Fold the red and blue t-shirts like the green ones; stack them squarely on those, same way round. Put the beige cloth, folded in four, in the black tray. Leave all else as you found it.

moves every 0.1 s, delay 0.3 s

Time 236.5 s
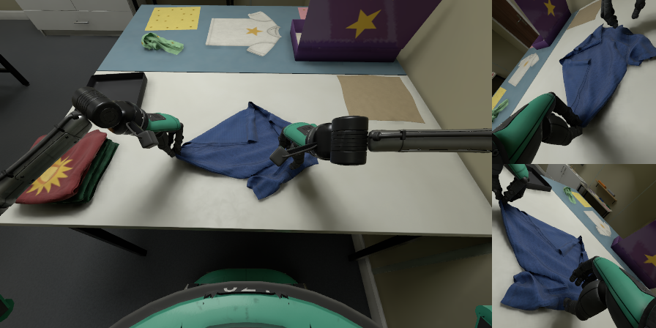C558 R524609320499600503475497597032t515523624i521570625m504570625r487570621l472573609e610537273 L450614330494599492438490422000t516462625i522450625m508452626r487453622l473451610e389575248 E500551

R486504489500511500500
R487506489500510500500
R489507490500510500500
R490507491500509500500
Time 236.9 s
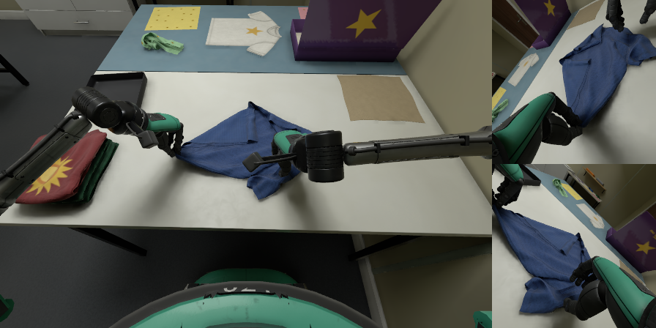C558 R518610315499600503491497600032t515523624i521570625m504570625r487570621l472573609e603541279 L450614330494599492438490422000t516462625i522450625m508452626r487453622l473451610e389575248 E500551

R491507492500509500500 L500500500
R492507492500508500500
R493508492500507500500e485507509
R494507494500506500500e486506507
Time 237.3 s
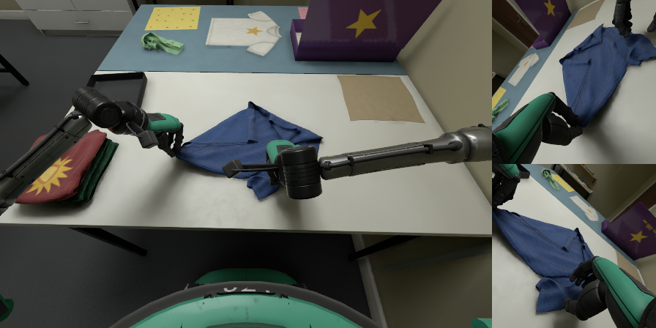C558 R514612312500600503503497600032t515523624i521570625m504570625r487570621l472573609e598544283 L450614330494599492438490422000t516462625i522450625m508452626r487453622l473451610e389575248 E500551

R495506495500505499500
R496504497
R499502498500501500500
R500500500
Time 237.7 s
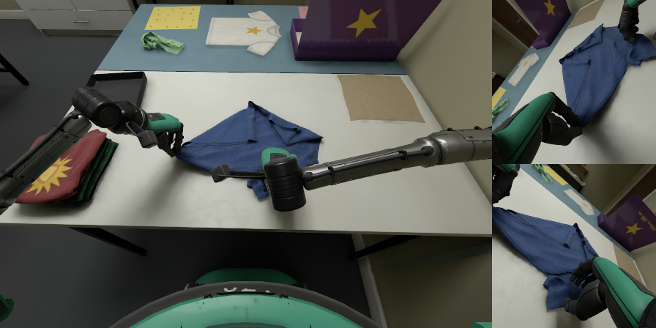C558 R511615309500600503513497599032t515523624i521570625m504570625r487570621l472573609e591549286 L450614330494599492438490422000t516462625i522450625m508452626r487453622l473451610e389575248 E500551

hold
hold
R499502500
R499505500
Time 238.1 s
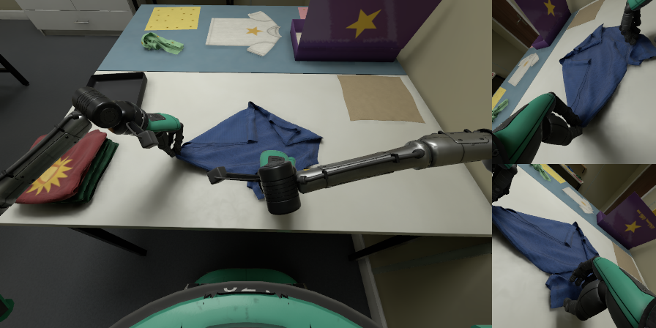C558 R511616309500600503514497599032t515523624i521570625m504570625r487570621l472573609e591549287 L450614330494599492438490422000t516462625i522450625m508452626r487453622l473451610e389575248 E500551

R499508500
R500509500
R500511500
R500511500
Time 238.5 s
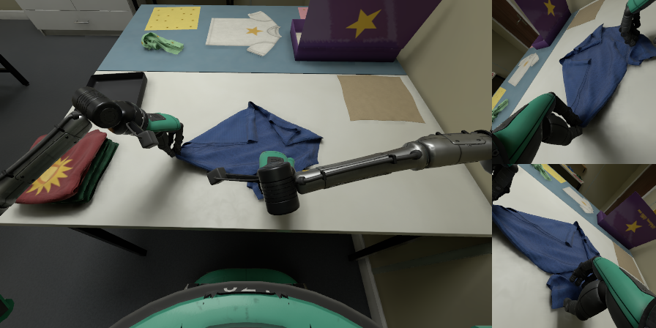C558 R510617309500600503514497599032t515523624i521570625m504570625r487570621l472573609e590550287 L450614330494599492438490422000t516462625i522450625m508452626r487453622l473451610e389575248 E500551

R499511500
R499510500
R499508500
R499506500
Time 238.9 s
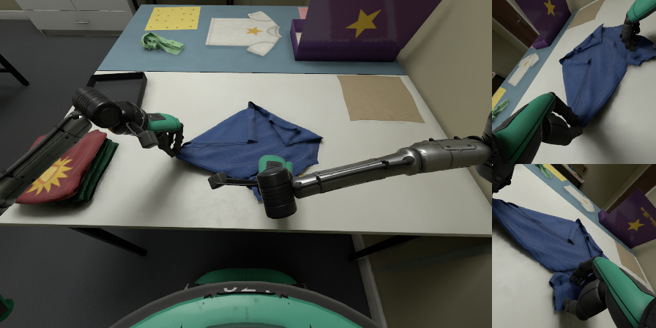C558 R510622309500600503514497599032t515523624i521570625m504570625r487570621l472573609e589552286 L450614330494599492438490422000t516462625i522450625m508452626r487453622l473451610e389575248 E500551

R500504500
hold
hold
hold
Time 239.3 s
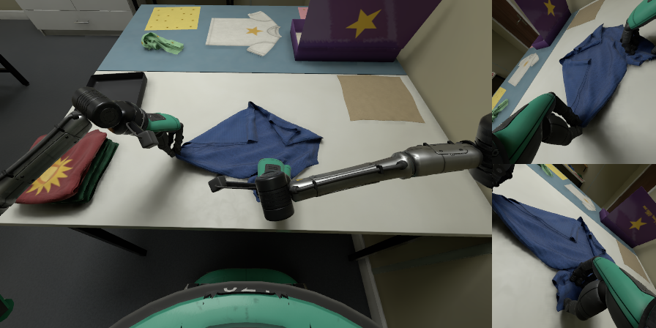C558 R510625309500600503514497599032t514523624i521570625m504570625r487570621l472573609e589554286 L450614330494599492438490422000t516462625i522450625m508452626r487453622l473451610e389575248 E500551

Rt501504500i500496500m500496500r500495500l500495500
hold
Ri500496500m500496500r500495500l500495500
Rt500504500i500496500m500496500r500495500l500494500
Ri500496500m500496500r500495500l500494500
Rt500503500i500496500m500496500r500495500l500494500
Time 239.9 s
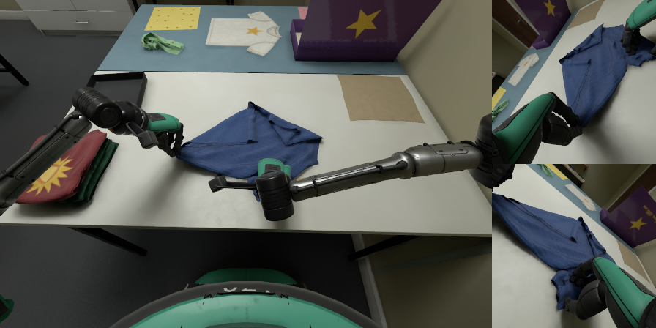C558 R510625309500600503514497599027t515525624i521567625m504567625r487567621l472569610e589554286 L450614330494599492438490422000t516462625i522450625m508452626r487453622l473451610e389575248 E500551

Rt500504500i500496500m500496500r500495500l500494500
Ri500496500m500496500r500495500l501494500
Rt500504500i500496500m500496500r500495500l501494500
Rt500504500i500495500m500496500r501495500l500494500
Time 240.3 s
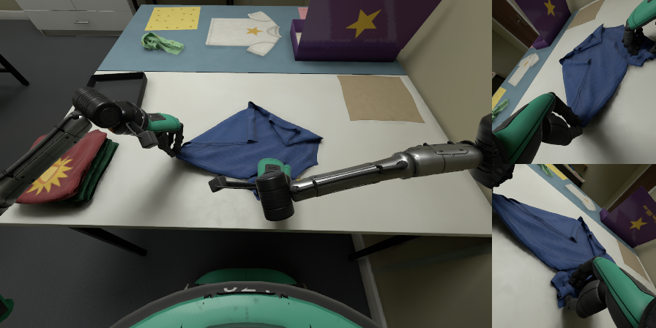C558 R510625309500600503514497599019t515529624i521562625m504562625r487561622l472562610e589554286 L450614330494599492438490422000t516462625i522450625m508452626r487453622l473451610e389575248 E500551

Rt500504500i500495500m500496500r501495500l500494500
Rt500504500i500495500m500496500r500494500l500494499
Rt501504500i500495500m500496500r500495500
Rt501505500i500494500m500496500r500495500
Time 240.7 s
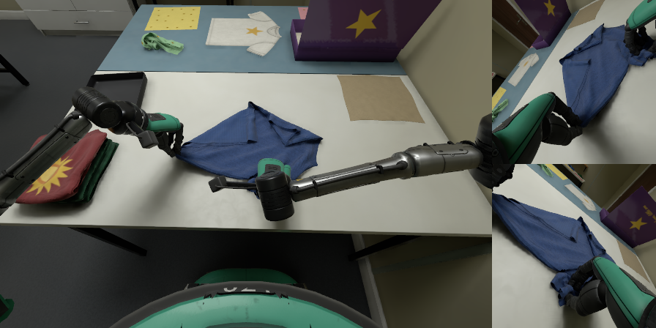C558 R510625309500600503514497599011t515532624i521558625m504558625r487555622l472555610e589554286 L450614330494599492438490422000t516462625i522450625m508452626r487453622l473451610e389575249 E500551

Rt501505500i500494499m500496500l500499500
Rt501506500i500493498m500495500
Rt501502499m500495500
Rt501509498m500498499
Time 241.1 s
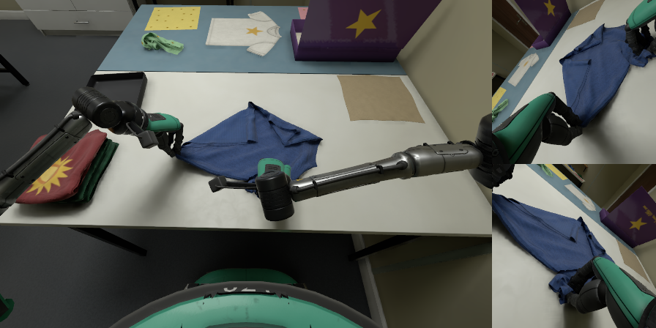C558 R510624309500600503514497599003t514535625i521553626m504553625r487549622l472549609e589554286 L450614330494599492438490422000t516462625i522450625m508452626r487453622l473451610e389575249 E500551

Rt502521493i498488496m500495497
Rt504532486i498483492m501493495
Rt505534484i497481491m501492495
R500502501
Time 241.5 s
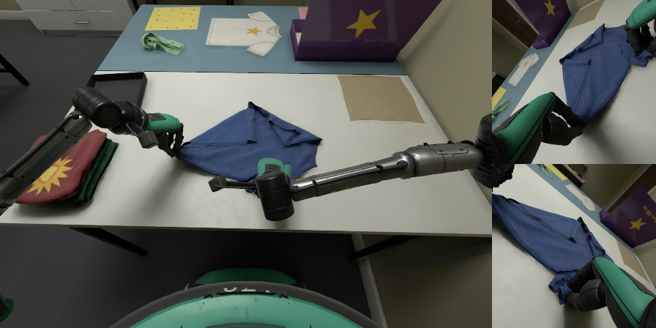C558 R510624309500600503514497599000t514535625i522551626m504550626r488548622l472549609e589554286 L450614330494599492438490422000t516462625i522450625m508452626r487453622l473451610e389575248 E500551

Ri499480491
hold
R501502501
hold
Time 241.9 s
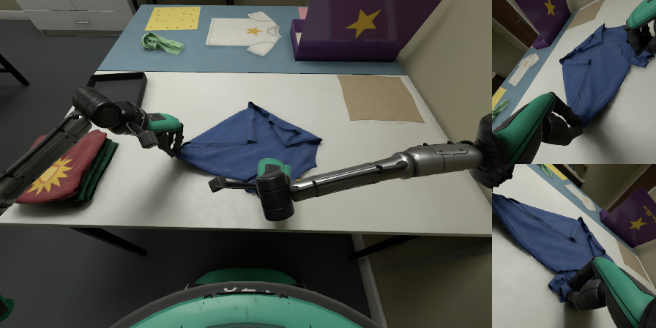C558 R510625309500600503514497599000t514538624i522551626m504550625r488548622l472549609e589554286 L450614330494599492438490422000t516462625i522450625m508452626r487453622l473451610e389575249 E500551

hold
R501502502
hold
hold
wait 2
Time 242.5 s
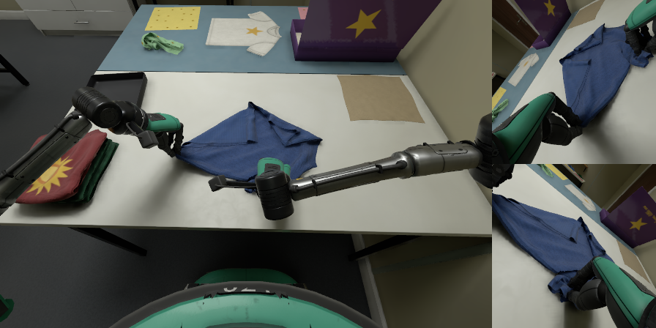C558 R510625310500600503514497599000t514539624i521551626m504550625r488547622l472549609e589554286 L450614330494599492438490422000t516462625i522450625m508452626r487453622l473451610e389575249 E500551

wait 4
R502496500500499500500e501494502
R503490500500498500500
R504484501501497500500
R505481501502496500500
R507481501502495499500
R507481501502494500500
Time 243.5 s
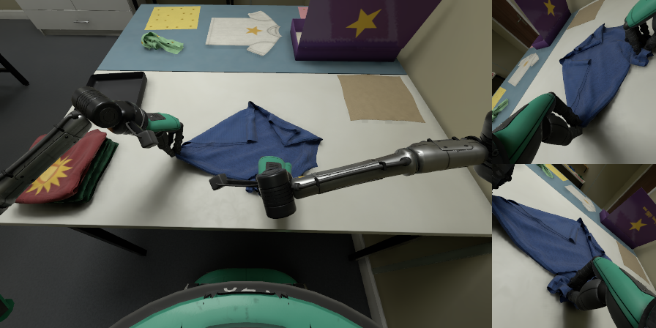C558 R510623309500600503513497599000t514539624i521551626m504550625r488547622l472549609e590551286 L450614330494599492438489422000t516462625i522450625m508452626r487453622l473451610e389575248 E500551

R508482502501492500500
R510483503502491500500
R511484503502491500500
R511486502502491500500e519484487
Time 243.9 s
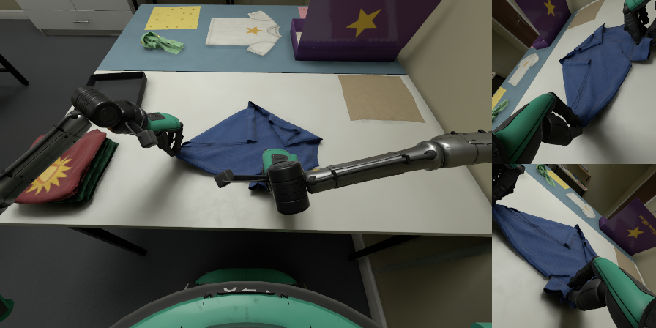C558 R513615310500600506506494600000t514539624i521551626m504550625r488547622l472549609e594547285 L450614330494599492438490422000t516462625i522450625m508452626r487453622l473451610e389574248 E500551

R511489502501491500500
R511491503501492500500
R510493503501494500500
R508495502501495500500
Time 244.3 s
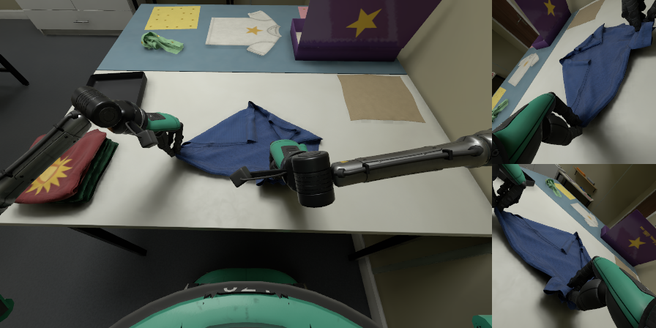C558 R517608311499600509492491599000t514539624i521551626m504550625r488547622l472549609e604540279 L450614330494599492438490422000t516462625i522450625m508452626r487453622l473451610e389574248 E500551

R505497501501497500500
hold
hold
hold
